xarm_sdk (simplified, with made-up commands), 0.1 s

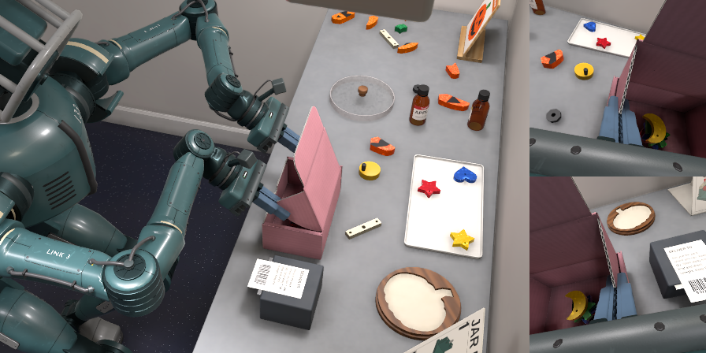R 531 43 111, 83 -2 -55, -3 -100 -1, 2. L 536 220 113, 83 0 -56, 0 -100 1, 2. Base. Camera 720 -854 1127, -17 68 -71, 97 25 1
right.set_servo_cartesian([530.9, 43.4, 111.3, -179.2, -56.3, -2.1])
right.set_gripper_position(15)
left.set_servo_cartesian([535.7, 219.7, 113.1, 179.2, -56.1, 0.7])
left.set_gripper_position(15)
base.move(0.0, 0.0, 0.0)

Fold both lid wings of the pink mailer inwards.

right.set_servo_cartesian([526.4, 42.7, 101.9, -179.8, -63.4, -0.7])
right.set_gripper_position(2)
left.set_servo_cartesian([530.5, 220.3, 102.3, 179.5, -62.8, -0.7])
left.set_gripper_position(0)
base.move(0.0, 0.1, 0.0)
